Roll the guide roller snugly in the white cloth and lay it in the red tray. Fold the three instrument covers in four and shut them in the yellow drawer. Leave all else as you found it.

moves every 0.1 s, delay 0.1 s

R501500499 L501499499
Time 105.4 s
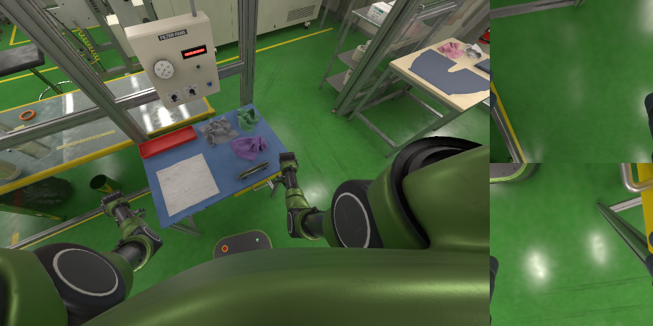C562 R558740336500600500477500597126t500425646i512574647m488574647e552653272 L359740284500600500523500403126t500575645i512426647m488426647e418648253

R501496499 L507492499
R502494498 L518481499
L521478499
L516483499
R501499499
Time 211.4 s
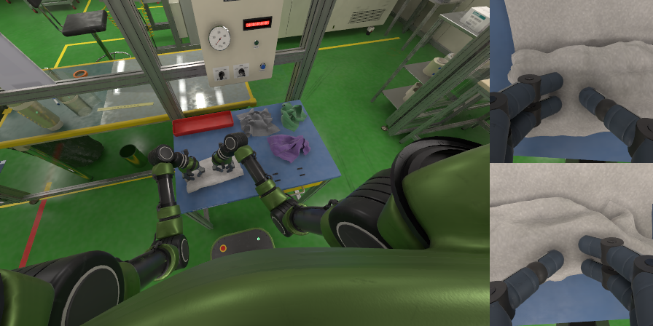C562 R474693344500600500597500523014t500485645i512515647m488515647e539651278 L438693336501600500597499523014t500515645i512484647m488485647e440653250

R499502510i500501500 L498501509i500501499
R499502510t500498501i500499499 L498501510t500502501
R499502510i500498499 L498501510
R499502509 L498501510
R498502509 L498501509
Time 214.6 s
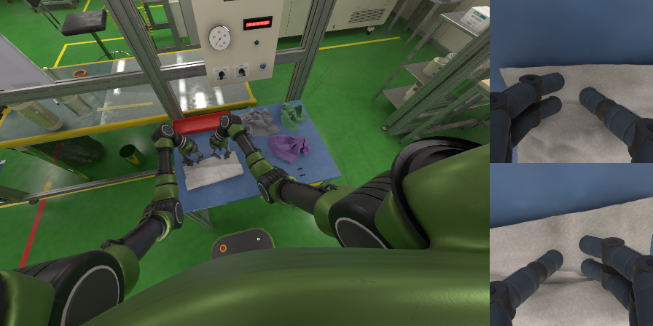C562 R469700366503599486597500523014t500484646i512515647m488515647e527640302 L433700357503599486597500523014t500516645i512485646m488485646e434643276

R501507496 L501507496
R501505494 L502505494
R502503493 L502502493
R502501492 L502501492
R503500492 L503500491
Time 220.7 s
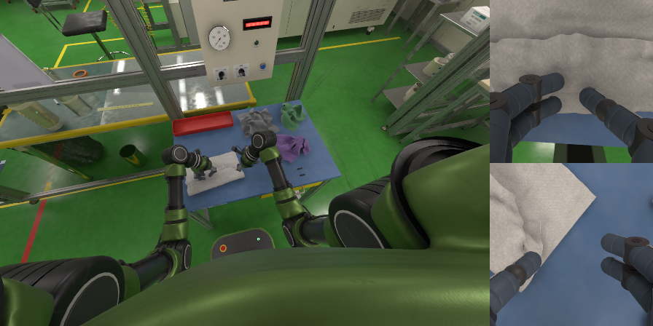C562 R498683353474585546538465586052t500465646i512534647m488534647e549654264 L454690333501600500597499523014t500516645i512485647m488485646e443653245

R509502496513483494500 L505506495
R508502497513484495500 L505506495
R506501497509488496500
hold
R501499499
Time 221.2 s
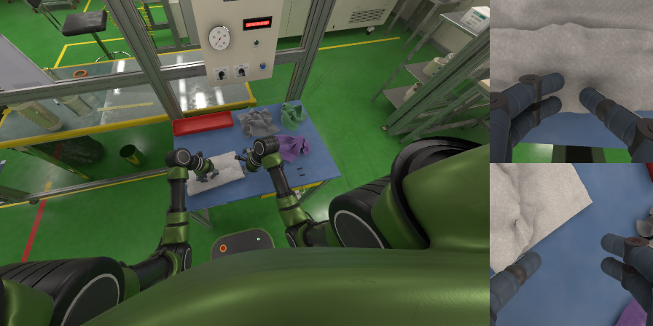C562 R501683352469579554515448584052t500465646i512534647m488534647e551654260 L456693332501600500597499523014t500516645i512485646m488485646e443654243

hold
hold
hold
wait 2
L500501499
hold
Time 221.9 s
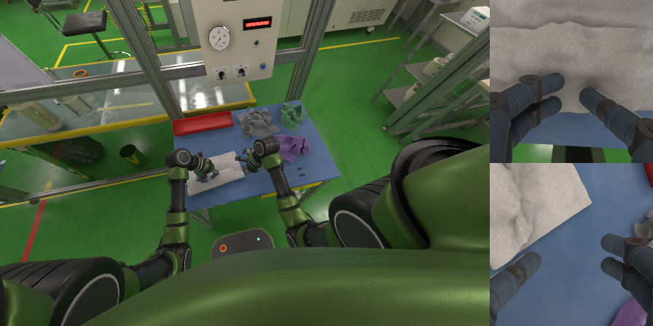C562 R501683352469579554515448584052t500465646i512534647m488534647e551654260 L456693332501600500597499523014t500516645i512485646m488485646e443654243

L500502499
hold
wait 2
L500501502i500499501
L499501505i500498501
L499501507
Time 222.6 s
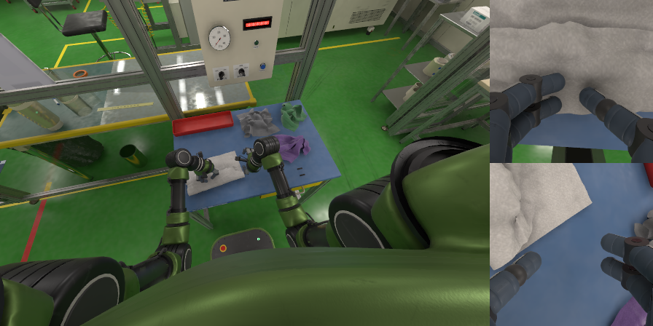C562 R501683352469579554515448584052t500465646i512534647m488534647e551654260 L456693332501600500597499523013t500516645i512486646m488485646e443654244

L498501508
L498501508
L498501508
L498501507
L498501507i500498501
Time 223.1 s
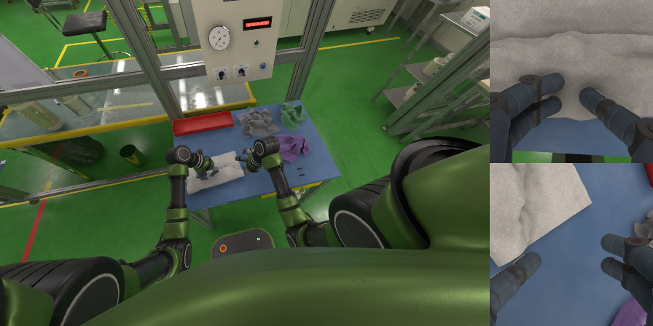C562 R501683352469579554515448584052t500465646i512534647m488534647e551654260 L455693336501600500597499523013t500515645i512485646m488485646e443653247

L498501508i500498501
L498501508t500501501
L497501508t500502501
L497501507i500501500
L498501505
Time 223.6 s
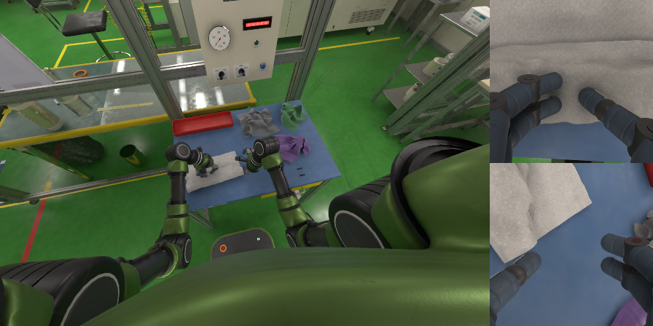C562 R501683352469579554515448584052t500465646i512534647m488534647e551654260 L454693339501600500597499523014t500515645i512484647m488485646e443653250

L499501503500500501500t500502501
Lt500503502m500500501
hold
hold
hold
L499497498
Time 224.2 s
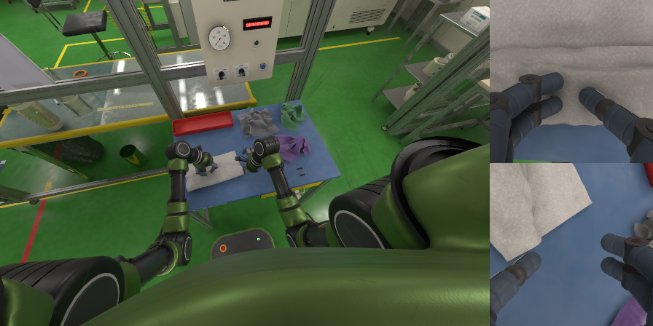C562 R501683352469579554515448584052t500465646i512534647m488534647e551654260 L453693341500600500597500523013t500515646i512485647m488486647e443652252

L496492498t500503501
L491488497
L485487496t500500499
L476489493t500499499
L467492491t500498499
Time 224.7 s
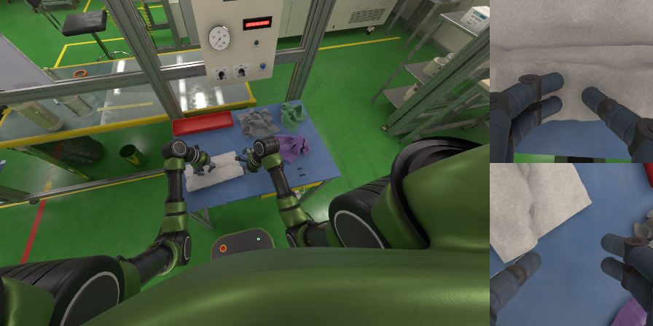C562 R501683352469579554515448584052t500465646i512534647m488534647e551654259 L449689339500600500597500523015t500517646i512485647m488485647e442652251

L460494489
L456496489
L454496489
L453496488
L452496488
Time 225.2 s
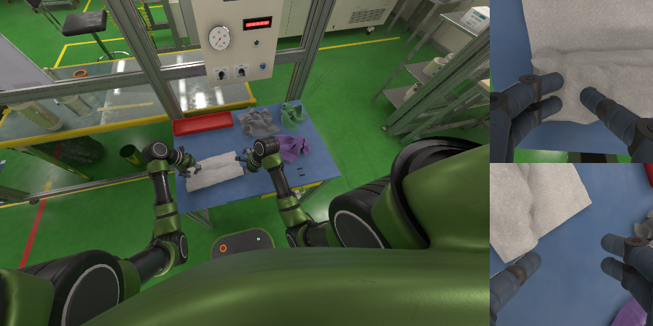C562 R501683352469579554515448584052t500465646i512534647m488534647e551654259 L429687335501600500597499523014t500516646i512485647m488485647e439652251

L452497488
L452497488
L455497489
L468497492
hold
